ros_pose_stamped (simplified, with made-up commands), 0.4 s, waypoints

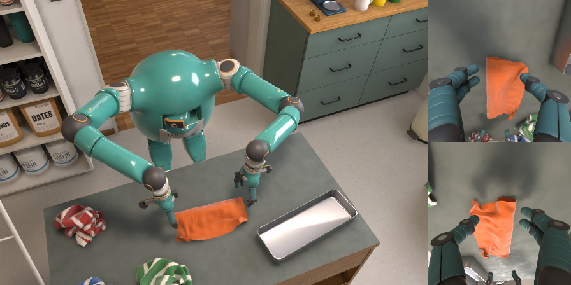R 562 -156 939, -1 14 -99, -100 1 1, 71, tips 0 -45 146, 12 44 147, -12 44 147. L 567 113 940, 0 -13 -99, 100 -1 0, 71, tips 0 45 145, 12 -44 147, -12 -44 147. Base. Camera 1252 -234 2101, -62 21 -76, 33 94 -1
right_pose: {position: {x: 0.5621, y: -0.1561, z: 0.9387}, orientation: {x: -0.703, y: 0.707, z: 0.054, w: 0.049}}
right_gripper: {position: 0.0714}
right_thumb: {thumb_x: 0.0000, thumb_y: -0.0447, thumb_z: 0.1456}
right_index: {index_x: 0.0115, index_y: 0.0440, index_z: 0.1469}
right_middle: {middle_x: -0.0115, middle_y: 0.0435, middle_z: 0.1466}
left_pose: {position: {x: 0.5671, y: 0.1131, z: 0.9404}, orientation: {x: 0.708, y: 0.703, z: -0.047, w: 0.045}}
left_gripper: {position: 0.0714}
left_thumb: {thumb_x: 0.0000, thumb_y: 0.0450, thumb_z: 0.1454}
left_index: {index_x: 0.0115, index_y: -0.0436, index_z: 0.1465}
left_middle: {middle_x: -0.0115, middle_y: -0.0436, middle_z: 0.1467}
base: {forward: 0.0000, left: 0.0000, turn_left: 0.000}

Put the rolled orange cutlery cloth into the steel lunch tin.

right_pose: {position: {x: 0.5493, y: -0.1524, z: 0.9181}, orientation: {x: -0.704, y: 0.709, z: 0.030, w: 0.022}}
right_gripper: {position: 0.0621}
right_thumb: {thumb_x: 0.0000, thumb_y: -0.0397, thumb_z: 0.1456}
right_index: {index_x: 0.0115, index_y: 0.0400, index_z: 0.1469}
right_middle: {middle_x: -0.0115, middle_y: 0.0396, middle_z: 0.1466}
left_pose: {position: {x: 0.5626, y: 0.1090, z: 0.9177}, orientation: {x: 0.709, y: 0.704, z: -0.024, w: 0.025}}
left_gripper: {position: 0.0530}
left_thumb: {thumb_x: 0.0000, thumb_y: 0.0302, thumb_z: 0.1444}
left_index: {index_x: 0.0115, index_y: -0.0316, index_z: 0.1455}
left_middle: {middle_x: -0.0115, middle_y: -0.0325, middle_z: 0.1457}
base: {forward: -0.0003, left: 0.0001, turn_left: 0.000}
